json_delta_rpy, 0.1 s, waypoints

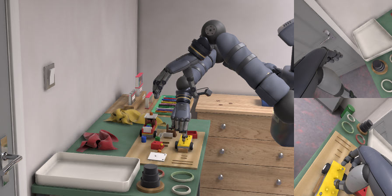R 477 -58 918, 0 0 -100, 12 99 0, 24, tips 15 20 124, 15 73 126, 7 44 65, -10 41 59, -22 41 54. L 520 390 1200, 0 0 -100, -100 0 0, 96, tips 15 12 123, 21 -106 124, 4 -106 125, -13 -107 122, -28 -104 102. Camera 533 1865 1550, 5 -97 -24, -100 -6 2

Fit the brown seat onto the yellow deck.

{"right": {"position": {"x": -0.2, "y": -0.1, "z": 10.3}, "rotation": {"roll": 0.0, "pitch": -0.3, "yaw": 0.0}, "thumb": {"thumb_x": 0.0, "thumb_y": 0.1, "thumb_z": 0.0}, "index": {"index_x": 0.0, "index_y": -0.4, "index_z": 0.0}, "middle": {"middle_x": -1.0, "middle_y": -0.4, "middle_z": 8.3}, "ring": {"ring_x": 0.1, "ring_y": -1.8, "ring_z": 5.0}, "little": {"little_x": 0.0, "little_y": 0.0, "little_z": 2.4}}, "left": {"position": {"x": 0.5, "y": 0.5, "z": 0.8}}}
